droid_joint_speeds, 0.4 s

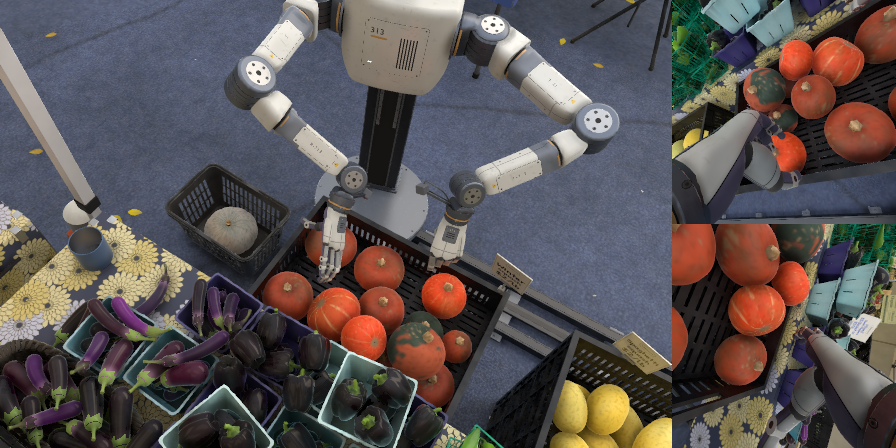R joints 94 13 -123 95 40 -72 46, 606 -82 809, 32 -67 -67, 78 58 -21, 96, tips 15 -36 106, 21 129 107, 4 131 109, -13 131 104, -31 125 83. L joints 81 58 -104 113 51 -57 68, 513 227 786, -16 -4 -99, -99 4 16, 37, tips 15 -11 124, 15 -82 125, 6 -44 74, -10 -40 66, -21 -39 59. Torso joints 629. Base. Camera 1269 101 2006, -53 -10 -84, -25 97 5

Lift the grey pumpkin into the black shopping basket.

[0.02, 0.00, 0.05, -0.07, 0.25, 0.11, -0.87, 0.00, 0.000, 0.000, 0.000, 0.000, 0.000, 0.000, 0.000, 0.000, 0.000, 0.000, 0.000, 0.000, 0.000, 0.000, 0.000, -0.07, -0.07, 0.00, -0.02, -0.21, -0.06, 0.45, 0.61, 0.000, 0.000, 0.000, 0.000, 0.000, 0.000, 0.000, 0.000, 0.000, 0.000, 0.000, 0.000, 0.000, 0.000, 0.000, -0.002, 0.000, 0.000, 0.000]
